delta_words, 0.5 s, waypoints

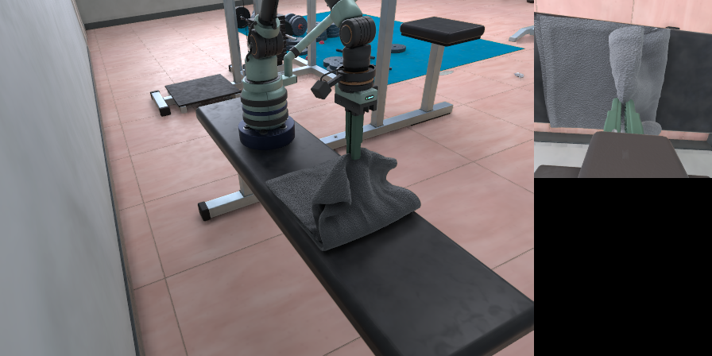R 148 385 648, 2 100 -4, 43 -4 -90, 5. Camera 989, -4 56 83, 100 8 0

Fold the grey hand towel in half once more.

R left 43 down 12 away 93 tipaway 2 tipleft 1 close 1
